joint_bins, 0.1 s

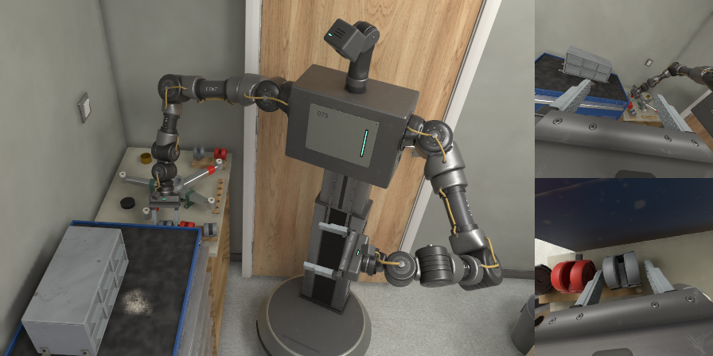R joints 15 83 -79 92 1 5 -117, 332 -560 62, 45 25 -86, 48 -88 -1, 68. L joints 45 38 -29 109 -53 21 -103, 518 86 482, 7 -100 -7, -97 -8 23, 110. Torso joints 927. Base. Camera 1289 293 1360, -70 -32 -64, -45 89 4

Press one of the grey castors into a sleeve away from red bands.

128 128 128 128 128 128 128 158 128 128 128 128 128 128 128 255 128 128 128 128
